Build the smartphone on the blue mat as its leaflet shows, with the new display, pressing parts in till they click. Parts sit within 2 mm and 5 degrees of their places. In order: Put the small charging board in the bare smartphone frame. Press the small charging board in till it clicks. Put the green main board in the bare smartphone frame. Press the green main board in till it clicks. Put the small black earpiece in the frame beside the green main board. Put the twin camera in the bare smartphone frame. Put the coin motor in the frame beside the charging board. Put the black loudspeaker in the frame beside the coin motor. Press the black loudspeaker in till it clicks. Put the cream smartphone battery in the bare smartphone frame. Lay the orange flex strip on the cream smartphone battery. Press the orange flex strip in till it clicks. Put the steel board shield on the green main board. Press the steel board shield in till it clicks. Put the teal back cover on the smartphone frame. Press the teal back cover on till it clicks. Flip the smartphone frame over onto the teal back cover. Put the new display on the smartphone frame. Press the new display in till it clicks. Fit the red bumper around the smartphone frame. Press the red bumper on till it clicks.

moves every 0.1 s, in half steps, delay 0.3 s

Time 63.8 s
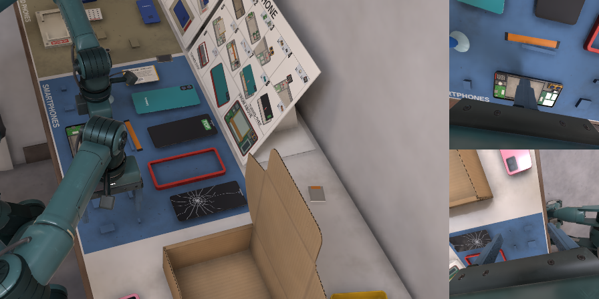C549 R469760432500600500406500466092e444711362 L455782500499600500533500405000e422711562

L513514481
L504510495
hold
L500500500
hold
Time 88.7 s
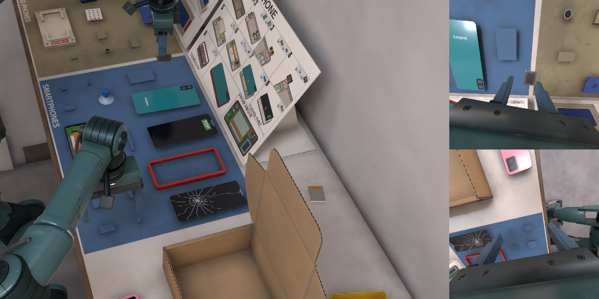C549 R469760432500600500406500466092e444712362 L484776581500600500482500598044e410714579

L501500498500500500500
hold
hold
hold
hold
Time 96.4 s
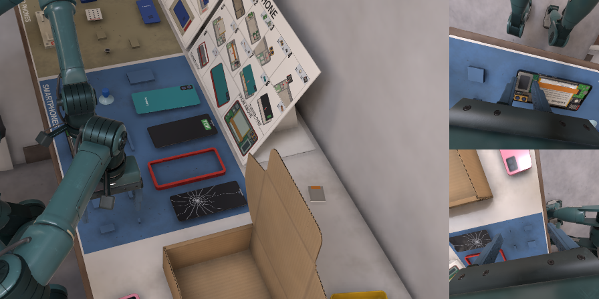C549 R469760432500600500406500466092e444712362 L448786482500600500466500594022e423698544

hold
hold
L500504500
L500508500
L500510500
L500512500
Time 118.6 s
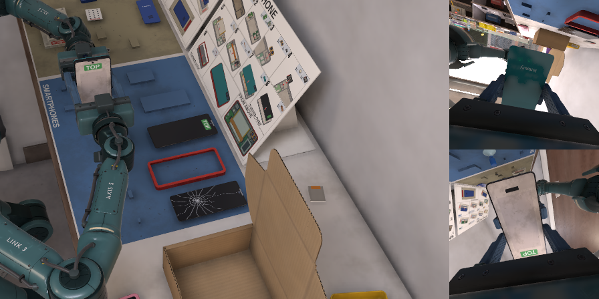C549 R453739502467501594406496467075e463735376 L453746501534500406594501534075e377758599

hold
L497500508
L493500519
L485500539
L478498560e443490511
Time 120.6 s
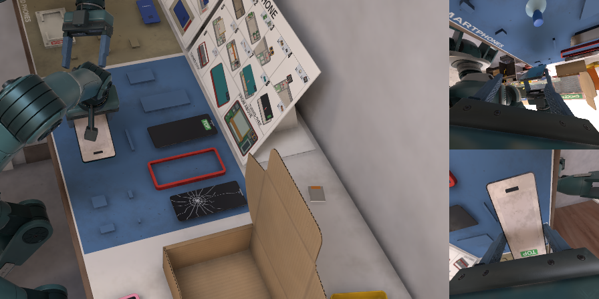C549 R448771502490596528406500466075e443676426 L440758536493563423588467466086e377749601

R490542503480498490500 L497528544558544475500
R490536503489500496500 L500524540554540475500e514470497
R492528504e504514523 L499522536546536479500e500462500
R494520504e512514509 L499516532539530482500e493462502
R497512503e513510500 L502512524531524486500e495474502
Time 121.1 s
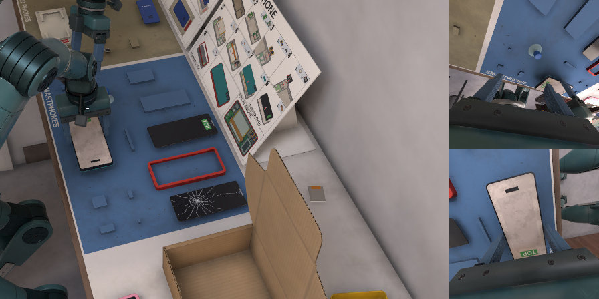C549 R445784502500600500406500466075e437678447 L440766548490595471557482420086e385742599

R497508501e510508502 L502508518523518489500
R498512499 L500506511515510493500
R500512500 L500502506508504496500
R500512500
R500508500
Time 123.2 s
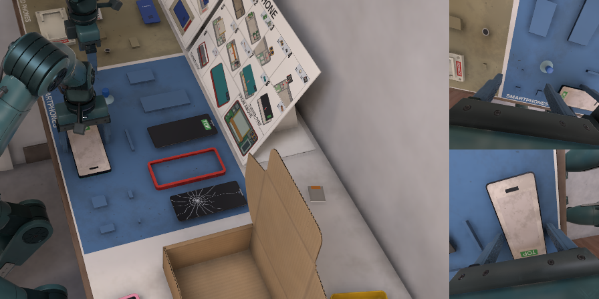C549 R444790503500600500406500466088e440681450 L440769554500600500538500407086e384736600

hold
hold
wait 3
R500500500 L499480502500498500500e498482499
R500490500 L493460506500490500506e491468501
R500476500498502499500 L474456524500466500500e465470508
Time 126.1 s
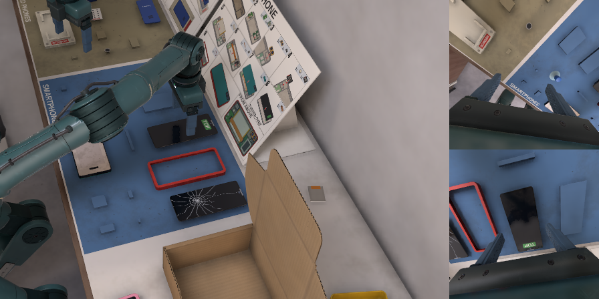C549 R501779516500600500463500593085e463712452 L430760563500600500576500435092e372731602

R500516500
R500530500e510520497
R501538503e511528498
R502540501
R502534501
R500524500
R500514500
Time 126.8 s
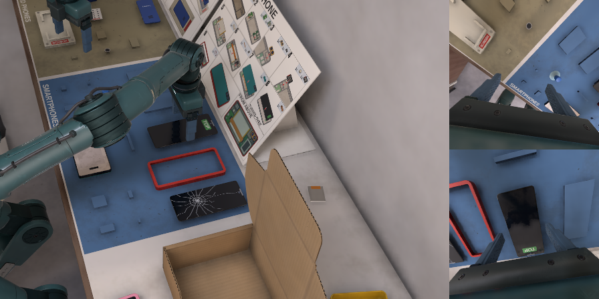C549 R501786516500600500462500593085e465717452 L430760563500600500576500435092e372731602

R500508500
hold
hold
hold
hold
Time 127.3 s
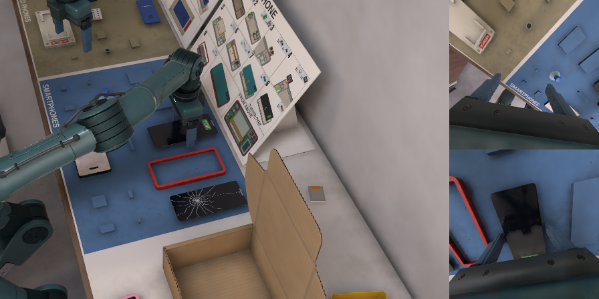C549 R501791516500600500462500593085e466719452 L430760563501600500576499435092e372731602

R500504500
R500506500
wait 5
R498496499
R498486499498500499482
R498486499
hold
R500500500
hold
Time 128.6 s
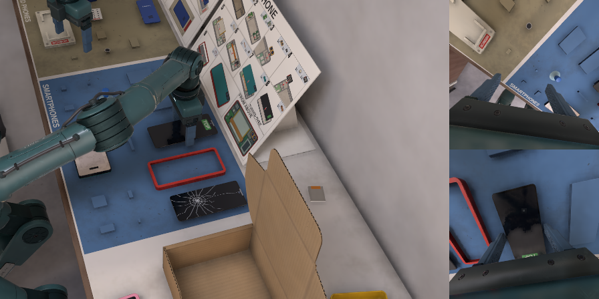C549 R501789516500600500462500593072e466717452 L430760563500600500576500435092e372731602

R500500500500500500496
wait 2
R500492500
R500484500
R498470499
R494460498
R479456494500492500500
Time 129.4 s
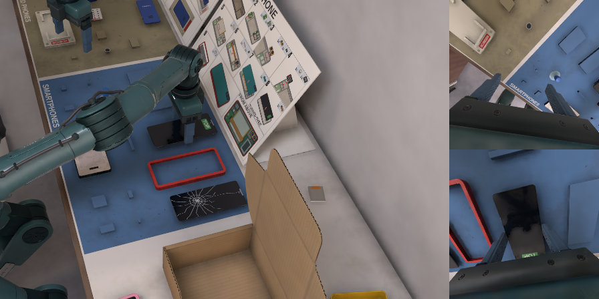C549 R501787516500600500462500593071e465717451 L430760563500600500576500435092e372731602

R463458491499482502500
R452470486499462502500
R444482484499444502500
R440492484500430500500
R440496484500422500500
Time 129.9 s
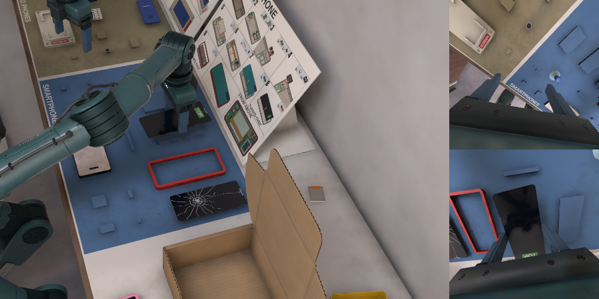C549 R495777515500600500453500588071e464710448 L430760563500600500576499435092e372731602

R440500482499418502500e502486471
R442502483499420502500
R442504485499420502500
R446510484499420502500
R460520487499428502500
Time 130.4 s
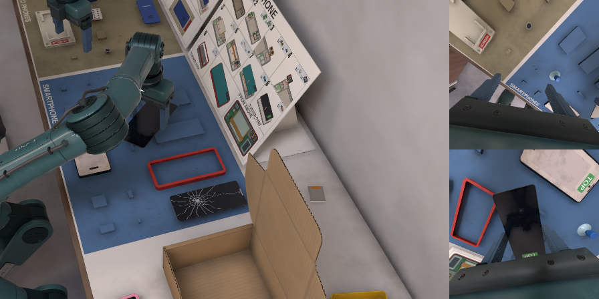C549 R477776510501600500405500530071e465704437 L430760563500600500576499435092e372731602

R473526492499440502500
R486522497499458502500
R496514499500476500500
R500508500500488500500
hold
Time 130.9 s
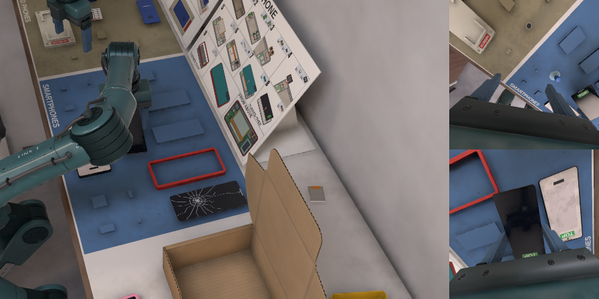C549 R468781507500600500404500470071e468707434 L430760563500600500576499435092e372731602

hold
hold
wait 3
R491500497
R477500492
R459500485e492480493
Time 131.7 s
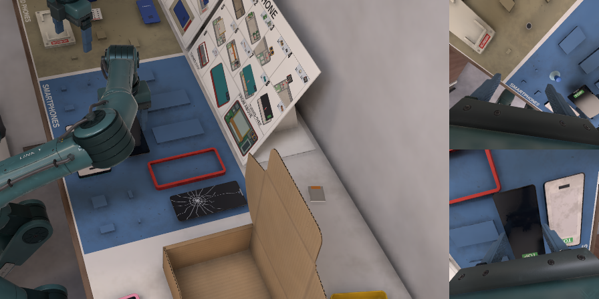C549 R468782507500600500406500465071e468708434 L430760563500600500576500435092e372731602

R443502481
R436506478
R436510476500498500500
R446516480
R459520485
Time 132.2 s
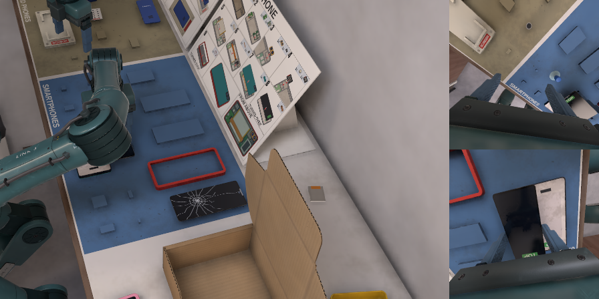C549 R457782504500600500406500465071e467705433 L430760563500600500576499435092e372731602

R476518491
R487514495
R494510498
R498506499
hold
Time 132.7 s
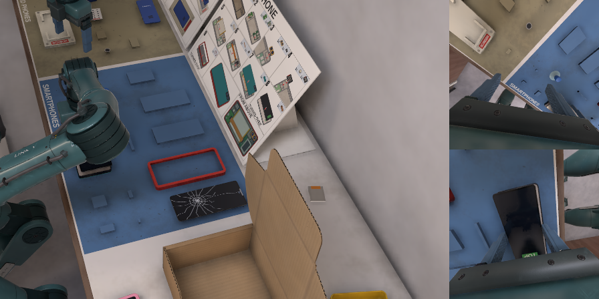C549 R446787500500600500406500465071e466703433 L430760563500600500576500435092e372731602

R500502500500500500510
R500502500500500500506
R500500500
hold
hold
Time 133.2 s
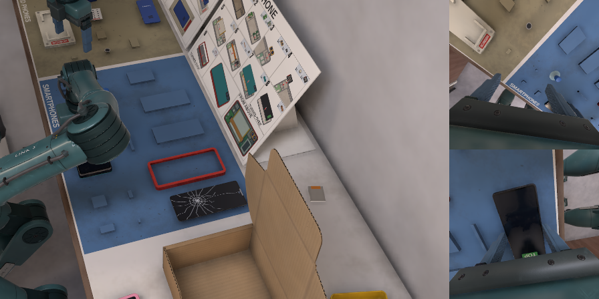C549 R445788499500600500406500465077e466704433 L430760563500600500576500435092e372731602

hold
R501496498
R501492498500500500465
hold
R500496500
hold
R500500500
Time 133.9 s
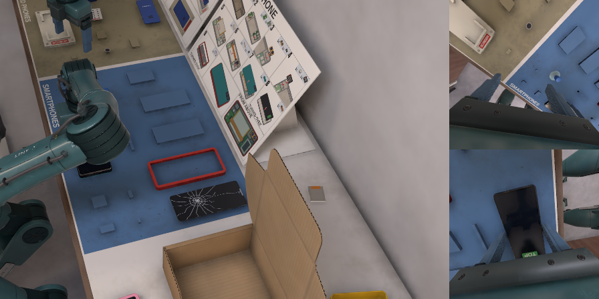C549 R445786499500600500407500465065e466703432 L430760563500600500576500435092e372731602

hold
hold
R500504500
R500508500
R500512500
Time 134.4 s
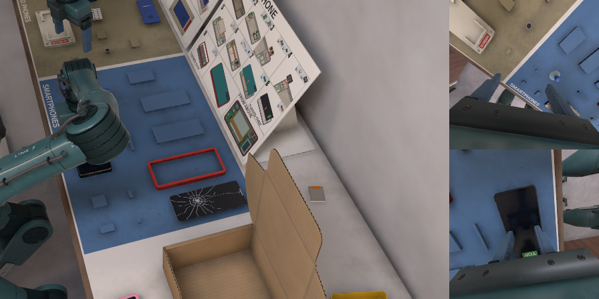C549 R445786499500600500406500465042e466703432 L430760563500600500576500435092e372731602

R500512500
R500516500
R500518500498500499500
hold
R500518500
hold
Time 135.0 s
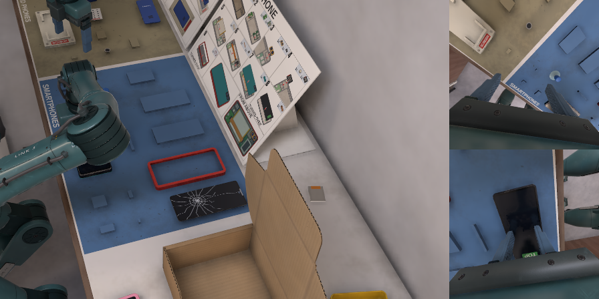C549 R445787499500600500406500465042e466704433 L430760563501600500576499435092e372731602

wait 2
R500506500
R498498499
R498496499
R500496500
R502504501
R500512500
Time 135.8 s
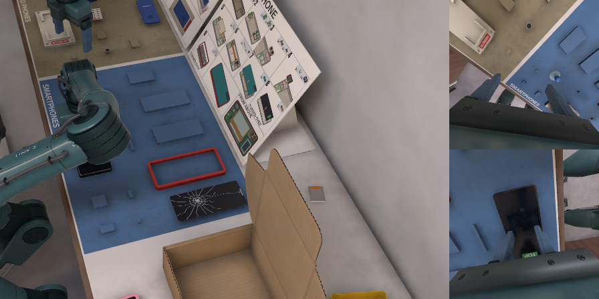C549 R445787499500600500406500465042e466704433 L430760563500600500576500435092e372731602

R500514500 L500500500
R501516498
R501518498
hold
hold
hold
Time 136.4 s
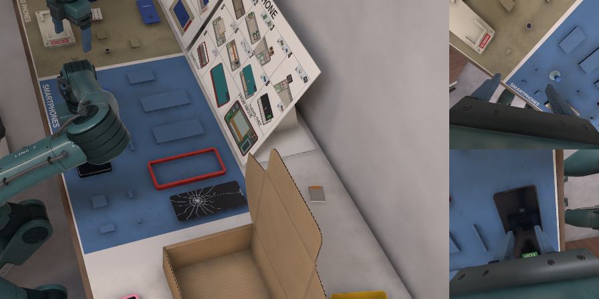C549 R445788499500600500406500465042e466704433 L430760563501600500576499435092e372731602

hold
R501504498
R501490498
R501476498500498500500e491484495
R504466500500492500540
R530458494500474500540
R560454488500454500540
R592468481499436502540
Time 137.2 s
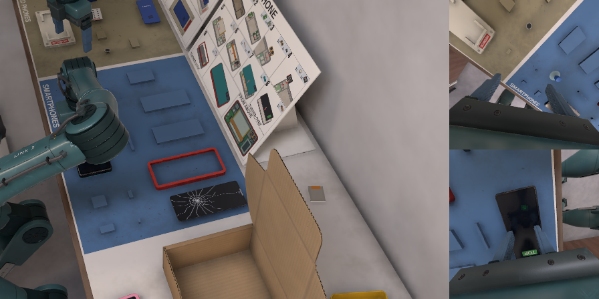C549 R446783499500600500407500462042e465702432 L430760563500600500576500435092e372731602

R615486477499422502500
R625496474500416500500e521540461
R625500474500414500500e515534471
R624500476500412500500
R620500476500414500500
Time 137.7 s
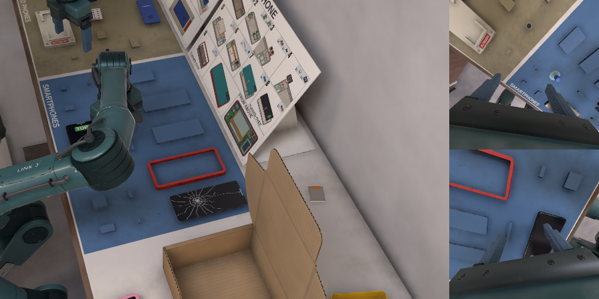C549 R472776494500600500446500416087e470709419 L430760563501600500576499435092e372731602

R604502479500422500500
R582504486500434500500
R552512492501452498500
R524516498501470498500
R508510501499484497500
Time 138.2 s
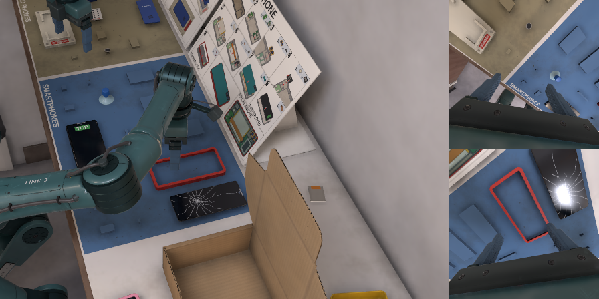C549 R499777488499600500511500401091e473717417 L430760563501600500576500435092e372731602

hold
hold
hold
hold
hold
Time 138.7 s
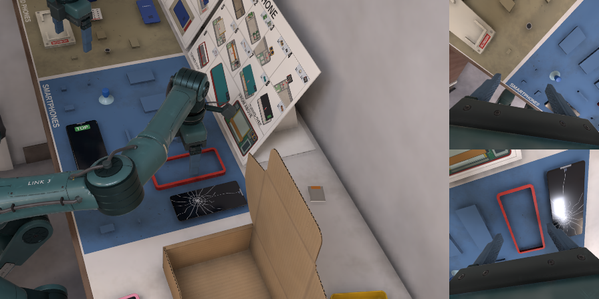C549 R504779487500600500531499405091e474720418 L430760563500600500576500435092e372731602

hold
R500508500
R501514498500498500500
R501526498500496500500
R501534498500496500500
R501536498e503510499
R500532500502498501500
R499522502
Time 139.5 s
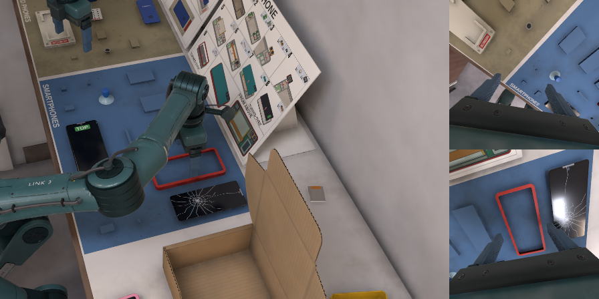C549 R504783487500600500533500405091e475722418 L430760563500600500576500435092e372731602

R500514500500500500500
hold
R500502500
R500500500500500500481
hold
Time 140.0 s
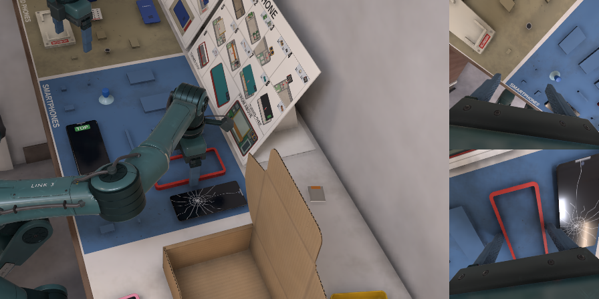C549 R504789487500600500534500406091e475724418 L430760563500600500576500435092e372731602

R500500500
hold
hold
R500500500500500500492
hold
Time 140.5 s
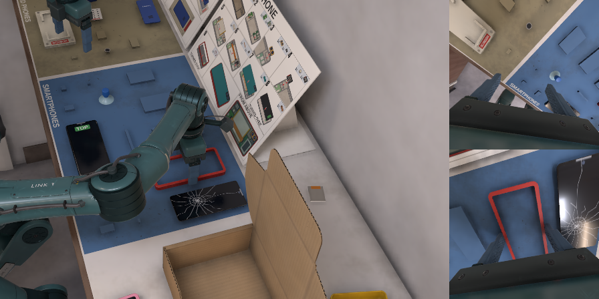C549 R504790487500600500534500406080e475724418 L430760563500600500576500435092e372731602

hold
R500492500
R500484500
R497468501
R492454504500502500500
R478450513500510500500
R462456522500522500500
R450470531500542500500
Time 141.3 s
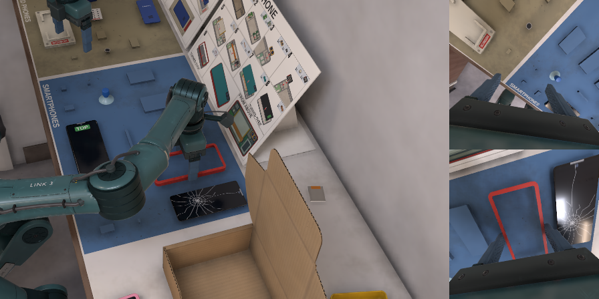C549 R504785487500600500533500406080e475723418 L430760563500600500576500435092e372731602

R445484533500560500500
R442494536500572500500e491474524
R440498535500578500500e488472526
R440500535500582500500e490478528
R440500535500582500500e489478530
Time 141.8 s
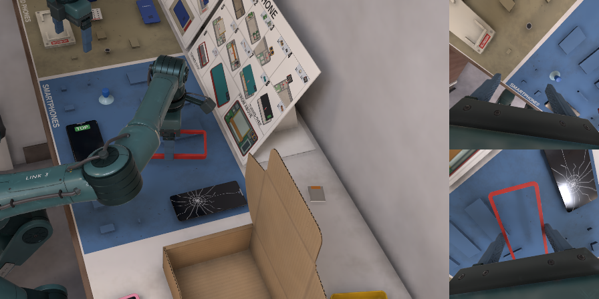C549 R492776494500600500497500400080e473716421 L430760563500600500576500435092e372731602

R440502535500582500500e486476533
R444502535501580498500
R454508528501572498500
R465514519500560500500
R481516510502542501500
